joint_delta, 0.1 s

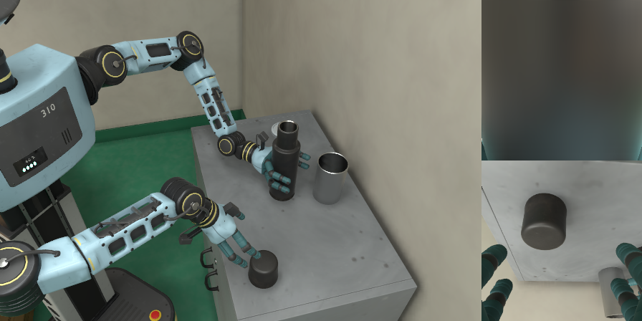R joints 80 6 -90 80 65 -58 -61, 534 137 140, 35 41 -84, -76 65 0, 96, tips 18 -56 131, 19 56 131, -19 56 131, -19 -57 131. L joints 25 79 -73 97 98 48 70, 536 427 105, 100 -5 0, -5 -100 0, 95, tips 19 57 130, 19 -54 130, -19 -56 130, -19 57 130. Torso joints 807. Camera 819 -330 913, -38 62 -69, 85 52 0

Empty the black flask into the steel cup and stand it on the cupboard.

R500500500500500500500501t500499500i500500499m500501500r500500500 L498503499503500504501497t500500501i500496501m500498501r500501501
